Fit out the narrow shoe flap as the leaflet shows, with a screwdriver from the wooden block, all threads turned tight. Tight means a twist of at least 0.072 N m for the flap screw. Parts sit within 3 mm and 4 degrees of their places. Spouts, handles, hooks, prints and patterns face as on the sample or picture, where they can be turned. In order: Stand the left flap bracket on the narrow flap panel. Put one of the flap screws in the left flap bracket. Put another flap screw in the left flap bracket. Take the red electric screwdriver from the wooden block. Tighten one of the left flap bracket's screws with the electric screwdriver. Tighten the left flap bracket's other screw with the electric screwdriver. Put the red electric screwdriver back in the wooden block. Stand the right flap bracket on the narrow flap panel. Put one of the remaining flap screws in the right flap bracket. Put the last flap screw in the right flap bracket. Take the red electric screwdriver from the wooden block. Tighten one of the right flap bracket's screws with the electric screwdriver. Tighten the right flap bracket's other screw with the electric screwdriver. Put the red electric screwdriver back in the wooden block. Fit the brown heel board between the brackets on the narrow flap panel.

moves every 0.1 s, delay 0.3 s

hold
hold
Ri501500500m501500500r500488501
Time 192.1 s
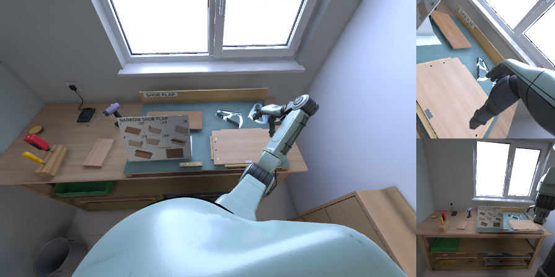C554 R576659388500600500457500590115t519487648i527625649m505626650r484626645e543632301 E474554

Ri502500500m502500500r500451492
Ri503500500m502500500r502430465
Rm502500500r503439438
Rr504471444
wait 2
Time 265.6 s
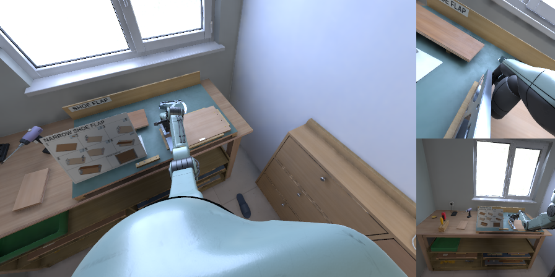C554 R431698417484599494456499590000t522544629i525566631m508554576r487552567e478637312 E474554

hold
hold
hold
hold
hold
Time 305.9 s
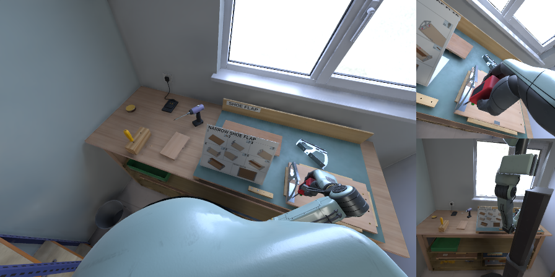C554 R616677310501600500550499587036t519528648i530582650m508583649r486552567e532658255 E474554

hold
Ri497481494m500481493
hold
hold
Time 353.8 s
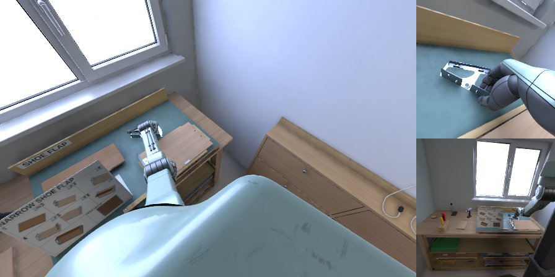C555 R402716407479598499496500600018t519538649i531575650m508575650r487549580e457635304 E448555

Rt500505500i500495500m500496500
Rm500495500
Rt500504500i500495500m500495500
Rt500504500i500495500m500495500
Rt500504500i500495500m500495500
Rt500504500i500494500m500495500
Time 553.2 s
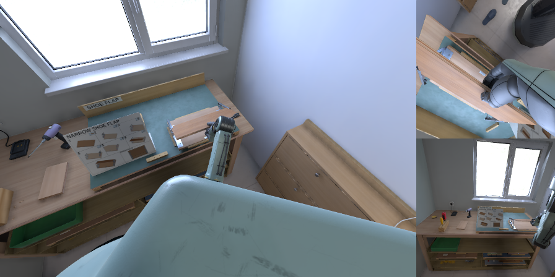C555 R503675398457534584514594470006t518550647i529576648m509575648r487552567e499655279 E425555

R496502505501499500500
R496502505501499499500
R496503505501499499500
R495503506
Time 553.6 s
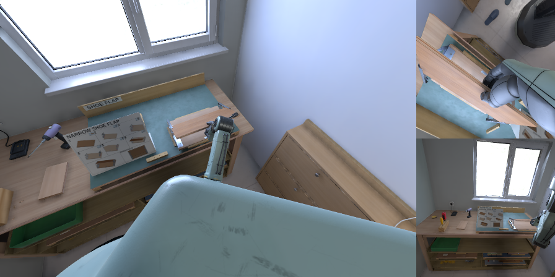C555 R502676400457533584515594471006t519550647i529576648m509575648r487552567e499654280 E425555

R495503506501500500500
R496503505502500499500
R496503505
R496503505501499499500
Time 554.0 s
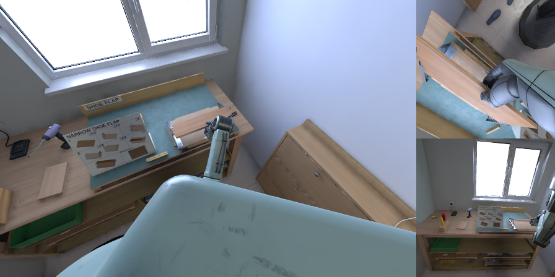C555 R501677402456532584517595472006t519551647i529576648m509575648r487552567e498654280 E425555

R496502505
R496502505501500500500
R495503506501500500500
R495502506
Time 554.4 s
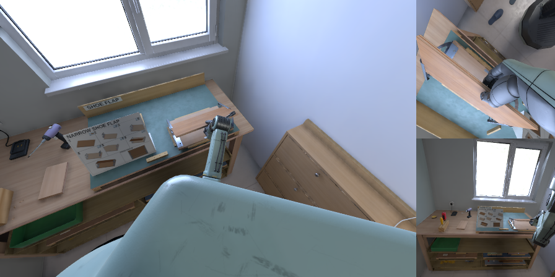C555 R500678404456532584519595474006t519551647i529577648m509575648r487552567e498654281 E425555

R496502506501500499500
R496502505
R496502505501499500500
R496502506
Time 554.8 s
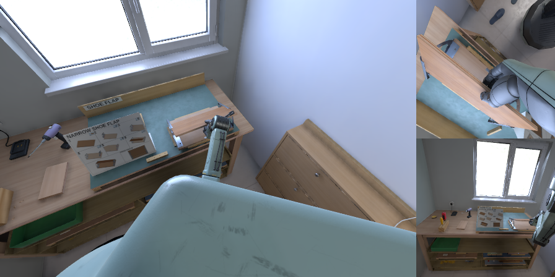C555 R499679406456531584519595475006t519551647i529577648m509575648r487552567e498653282 E425555

R496503506501500500500
R496503505
R496502504501500500500
hold
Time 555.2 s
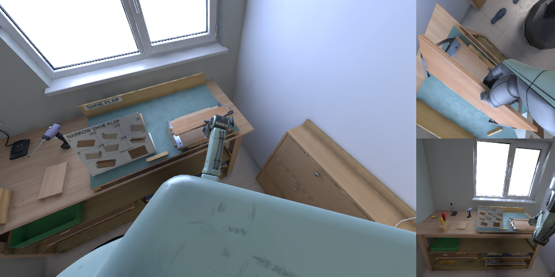C555 R498680408455531584520595476006t519550647i529577648m509575648r487552567e497653284 E425555

hold
hold
R498500502
R497501504
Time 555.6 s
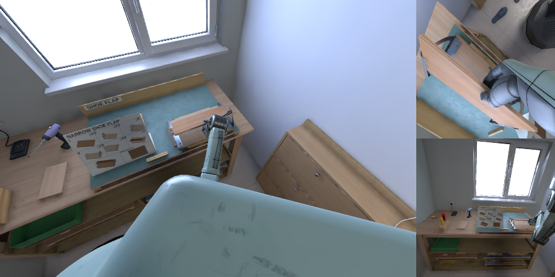C555 R498681409456530584520595476006t519550647i529577648m509575648r487552567e497652284 E425555

R496502505
R496503505501500499500
R496503505
R496502506
R496502506
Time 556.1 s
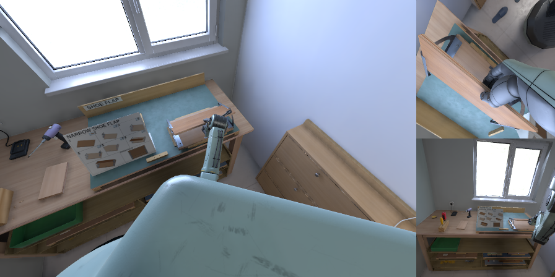C555 R497681411456530584520595476006t519550647i529577648m509575648r487552567e497652285 E425555

R496503505501499500500
R496503505
R496503505
R496502506
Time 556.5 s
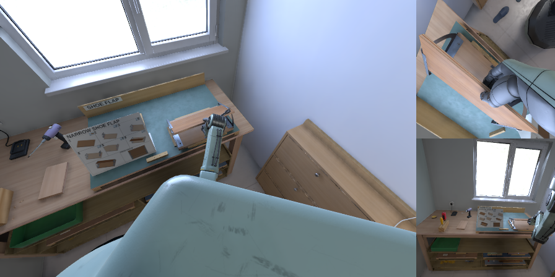C555 R496682413456530584521595477006t520550647i529577648m509574648r487552567e497651286 E425555

R496502506
R496503506
R497503505501500500500
R497502505
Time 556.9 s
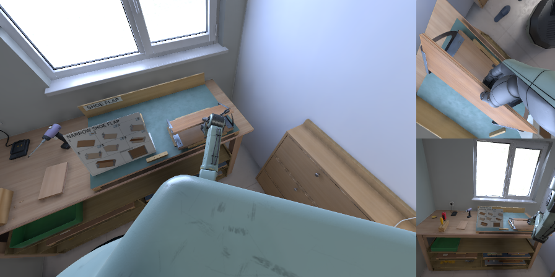C555 R495683415455530584521595477006t520550647i529577648m509574648r487552567e497650288 E425555

R497502505
R497503505t502528486i500490497
R497503506
R497503506
